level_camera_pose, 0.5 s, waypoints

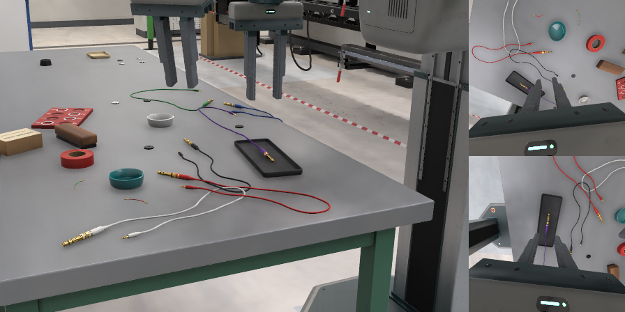R 59 261 1167, 0 100 -1, -96 0 -27, 40. L -89 220 1081, 9 98 20, -93 1 37, 29. Base. Camera 387, 0 32 95, 100 -1 0
R515565542500600499404500473040 L478555520509598520407501537029 B500500500

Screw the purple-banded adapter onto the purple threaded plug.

L479556505501600502413502451029
